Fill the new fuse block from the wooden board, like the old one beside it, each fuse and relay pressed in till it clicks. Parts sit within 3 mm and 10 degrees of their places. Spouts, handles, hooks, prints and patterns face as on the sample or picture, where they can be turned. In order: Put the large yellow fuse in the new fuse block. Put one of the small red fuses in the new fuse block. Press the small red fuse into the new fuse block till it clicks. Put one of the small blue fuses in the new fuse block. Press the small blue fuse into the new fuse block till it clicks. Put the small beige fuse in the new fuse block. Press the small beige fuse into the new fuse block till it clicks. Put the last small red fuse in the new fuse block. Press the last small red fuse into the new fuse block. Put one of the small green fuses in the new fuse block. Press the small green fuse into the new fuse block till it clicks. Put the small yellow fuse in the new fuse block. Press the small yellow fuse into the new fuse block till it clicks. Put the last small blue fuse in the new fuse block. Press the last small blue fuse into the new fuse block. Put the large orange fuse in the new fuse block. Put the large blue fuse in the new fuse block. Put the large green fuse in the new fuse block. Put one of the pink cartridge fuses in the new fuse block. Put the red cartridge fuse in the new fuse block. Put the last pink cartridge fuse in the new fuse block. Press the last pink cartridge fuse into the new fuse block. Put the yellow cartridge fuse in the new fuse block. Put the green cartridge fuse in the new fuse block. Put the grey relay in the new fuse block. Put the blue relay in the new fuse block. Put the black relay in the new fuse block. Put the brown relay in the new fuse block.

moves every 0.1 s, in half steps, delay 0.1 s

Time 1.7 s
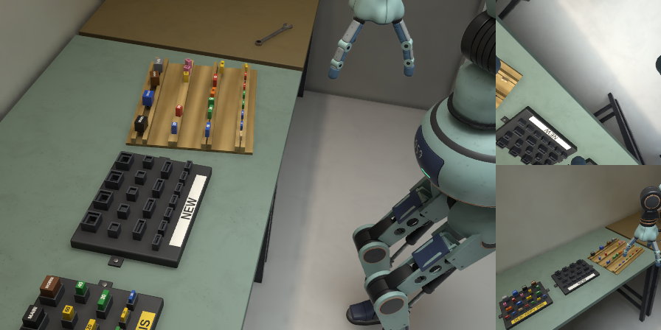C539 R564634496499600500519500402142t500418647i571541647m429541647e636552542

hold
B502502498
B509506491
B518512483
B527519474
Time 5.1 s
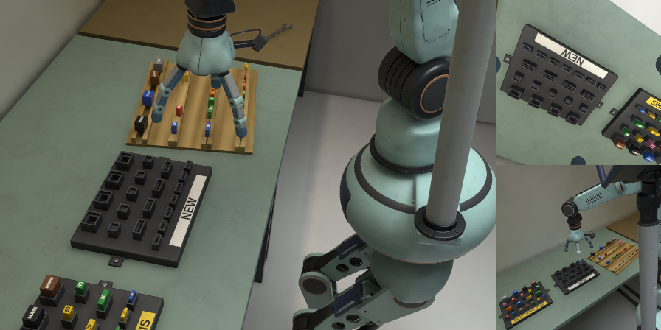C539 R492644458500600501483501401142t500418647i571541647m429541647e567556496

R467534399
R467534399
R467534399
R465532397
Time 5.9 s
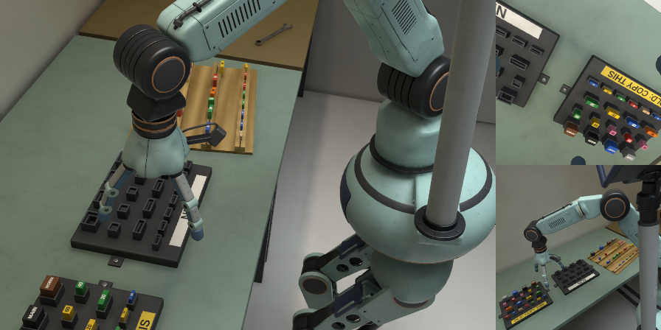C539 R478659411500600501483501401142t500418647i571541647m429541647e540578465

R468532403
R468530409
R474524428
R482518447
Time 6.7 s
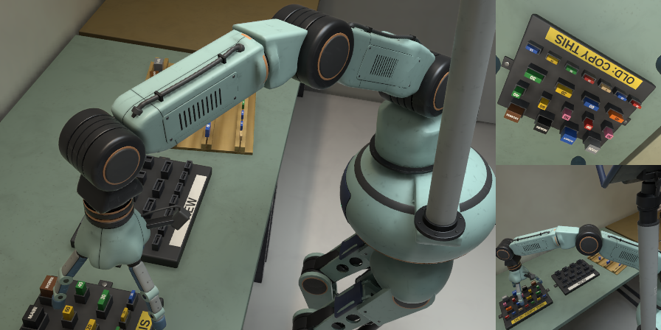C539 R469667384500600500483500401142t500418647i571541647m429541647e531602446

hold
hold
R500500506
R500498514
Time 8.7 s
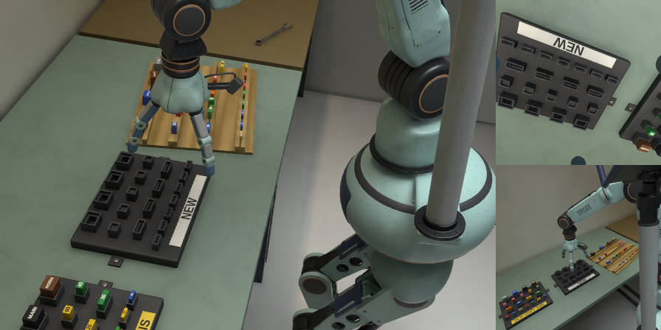C539 R485659463499600499467499406142t500418647i571541647m429541647e559559495

R525488604501506499500
R523488603501506499500
R526488603501506501500
R526488600501506501500
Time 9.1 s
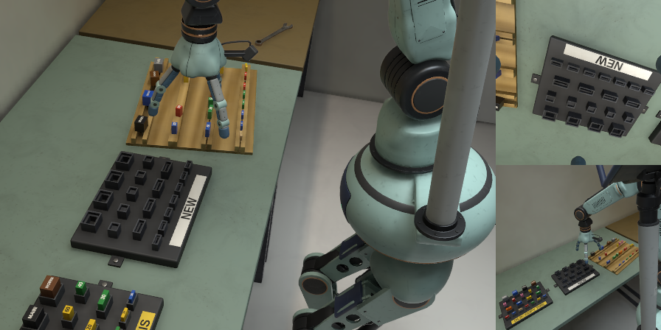C539 R490656486500600499462499407142t500418647i571541647m429541647e569555502

R526488603501506499500
R526490603501506499500
R526490603503506500500
R528488601503506500500
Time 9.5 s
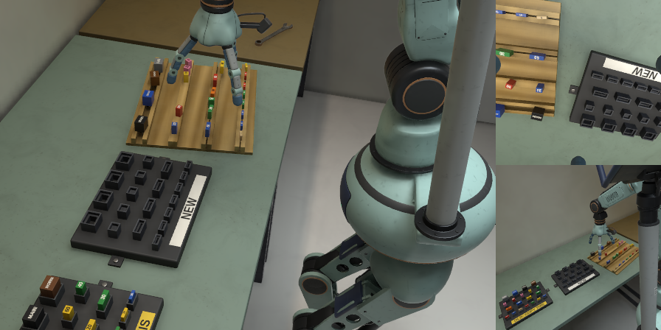C539 R496654509499600499458499409142t500418647i571541647m429541647e576554504

R528488601501506499500
R526488603501508499500
R526488603503508500500
R528488601503506500500
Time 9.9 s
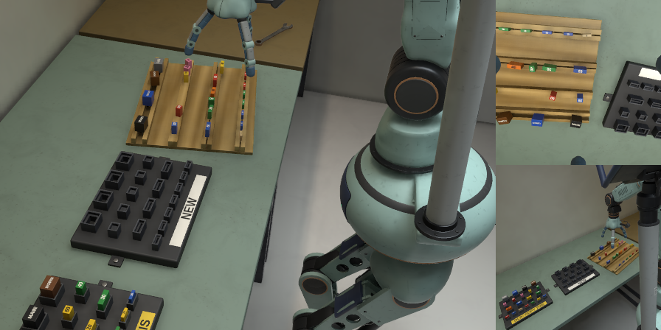C539 R502652531499600499453499412142t500418647i571541647m429541647e577553504

R528490598503506500500
R526492591
R520492572501504499500
R514494552
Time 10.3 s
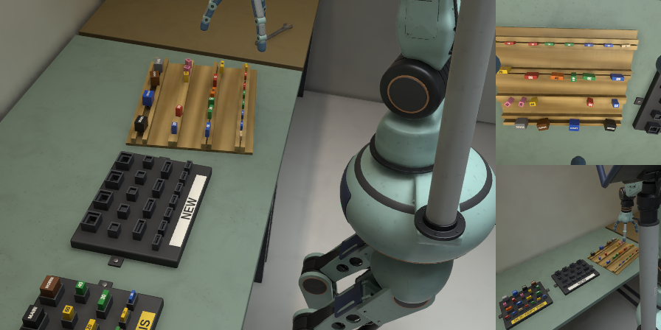C539 R509649552499600499450499413142t500418647i571541647m429541647e575554507

R506496531
R503498514
R502500504
hold
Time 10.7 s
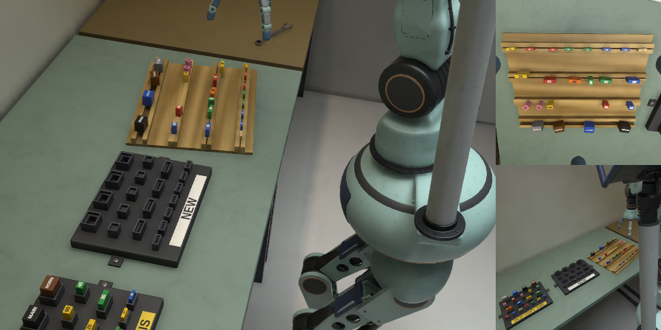C539 R510649558499600500449499414142t500418647i571541647m429541647e574554508

hold
R499502501500502500500t500512500i490494500m510494500
R497504506500506500500
R493510516500512500500t500511500i491495500m509495500
R486518526500520500500t500507499i491495499m509495499
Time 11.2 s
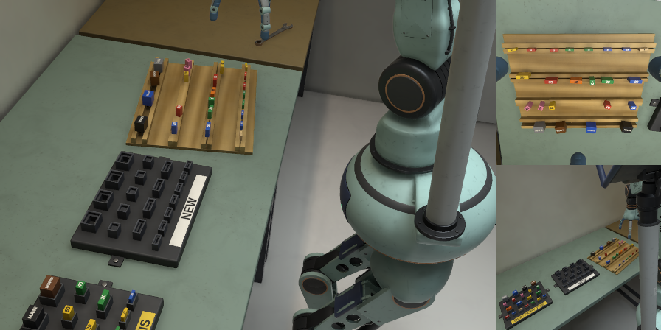C539 R510649559500600500447500415129t500427647i563536647m437536647e574554508

R482524536500528500500t500506500i491495500m509495500
R480530541500532500500t500505500i491495500m509495500
R480534544501536499500t500506500i490494500m510494500
R481536543501538499500t500507500i490494500m510494500
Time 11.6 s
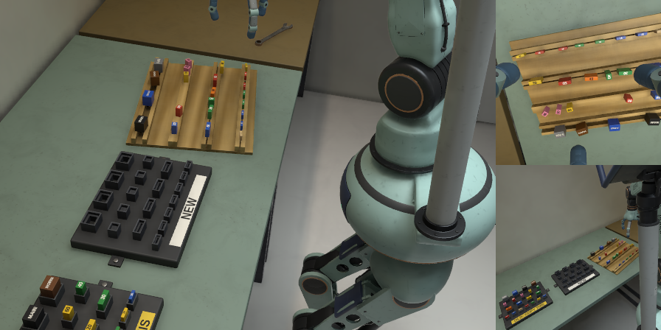C539 R506655567500600500430500429107t500436647i552530647m448530647e565558516

R480538544501538501500t500508500i490494500m510494500
R481538543501538501500t500508500i490494500m510494500
R481540540501538501500t500508500i490494500m510494500
R482540539501538501500t500508500i490494500m510494500
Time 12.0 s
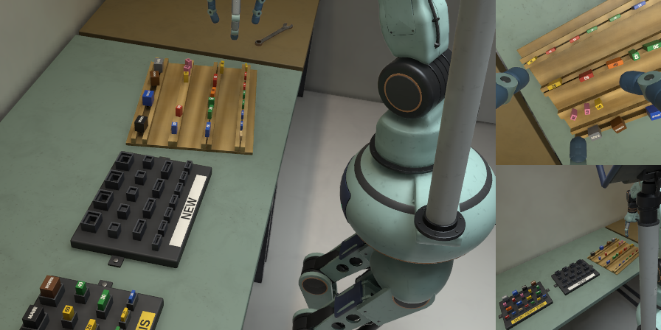C539 R501664577500600500412500453082t500446647i540523647m460523647e557562524

R484544537500536500500t500508500i489494500m511494500
R482544536500534500500t500511500i489494500m511494500
R482548533500534500500t500512500i489494500m511494500
R485550530501532501500t500512500i495497500m505497500
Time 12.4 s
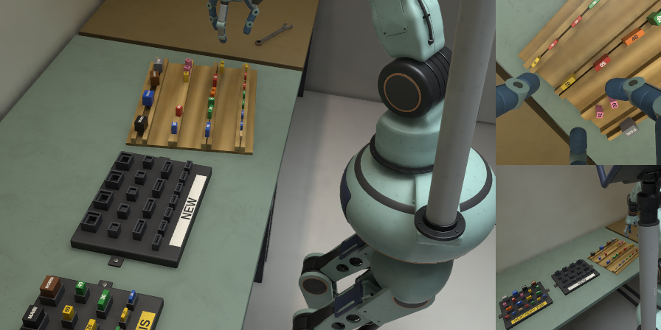C539 R497673585500600500402500479056t500457647i528516647m472516647e550568532

R488552527501526501500t500512500i495497500m505497500
R491552521500522500500t500513500
R492552517500516500500t500509497i486492494m514492494
R496550513501510501500t500504500i499499500m501499500
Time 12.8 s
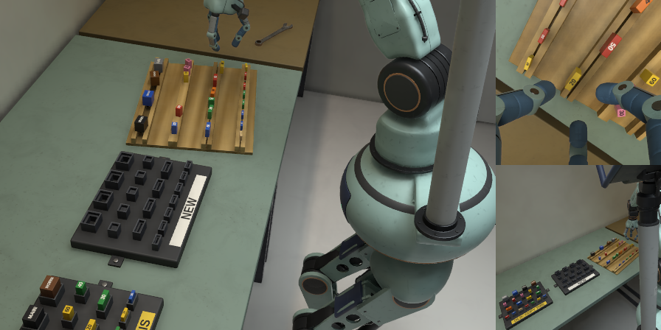C539 R495683590500600500400500496039t500470647i523513647m477513647e546573538

R499542507t500502500
R500528503
R500516500i503502501m497502501
R500508500
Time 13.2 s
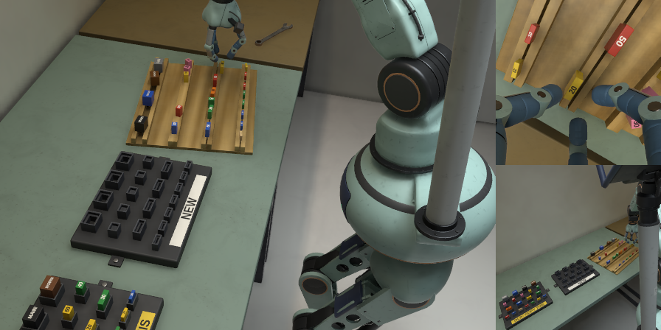C539 R494693592500600500400500501032t500475646i520512647m480512647e543578541

hold
R500500500
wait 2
Rt500498500i490494500m510494500
hold
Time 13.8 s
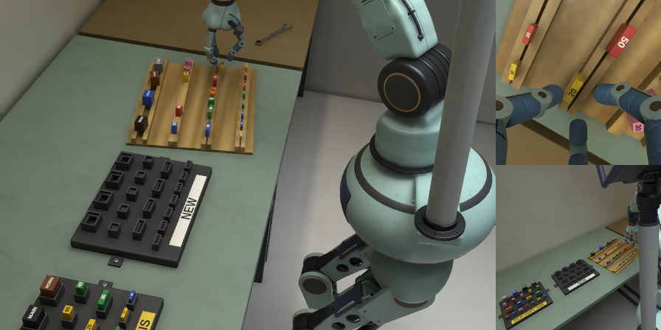C539 R494694592499600500400499501034t500476646i522512647m478512647e543578541

hold
hold
hold
hold
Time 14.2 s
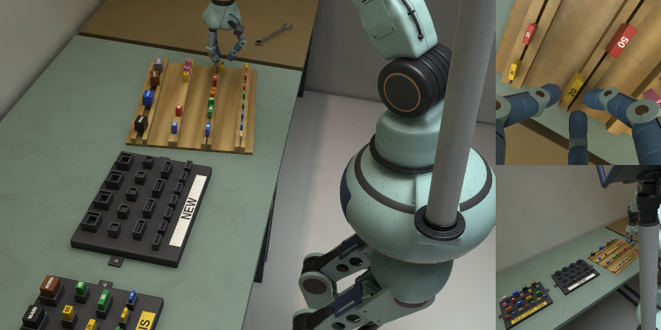C539 R494694592499600500400499501020t500474646i512507647m488507647e543578541

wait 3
R499506499
R499514499
R499522499
R500524500
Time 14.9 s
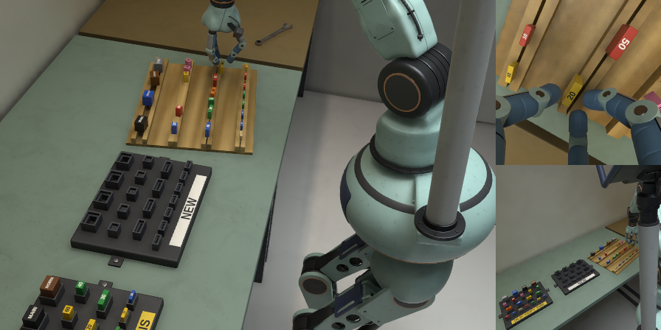C539 R494696591499600500400499501020t500474646i512507647m488507647e542579542

R500518500
R500510500
hold
hold
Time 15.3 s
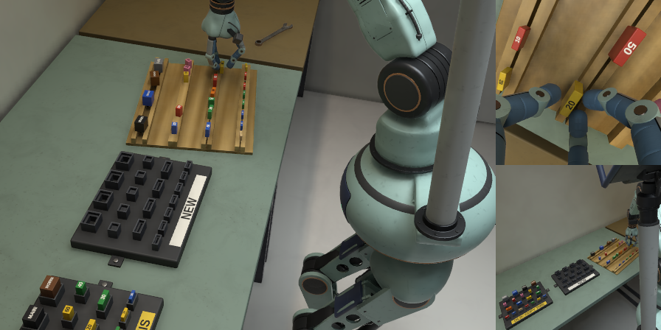C539 R494699591499600500400499501020t500474646i512507647m488507647e541580543

hold
Rt500505500i495497500m505497500
hold
Ri495497499m505497499
Rt500505500i495497499m506497499
Rt500505500
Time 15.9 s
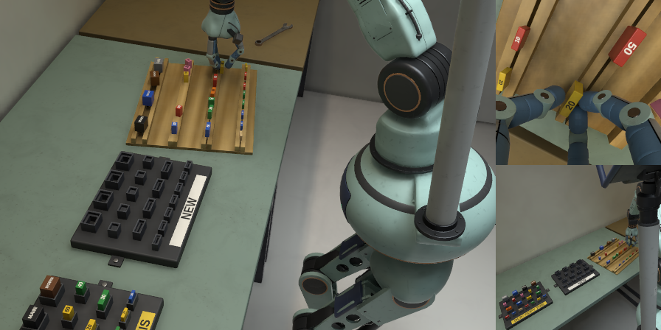C539 R494699591499600500400499501010t500478646i508504647m492504647e541580543

Rt500505500
Rt500505498i492496495m508496495
Rt500517491i478488483m522487483
Rt500527483i467481468m533481468
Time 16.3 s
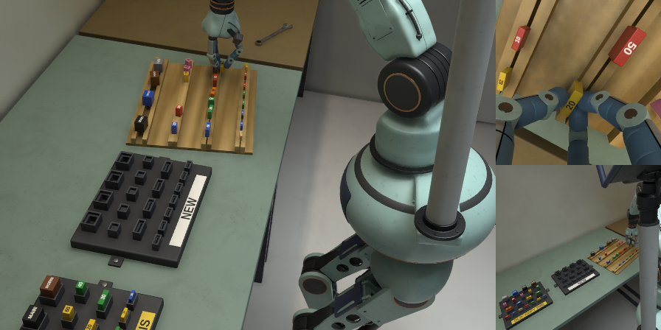C539 R494699591499600500400499501006t500481647i507503647m494503647e541580543

Rt500528481i465481464m535480464
Rt500528482i465481465
hold
hold
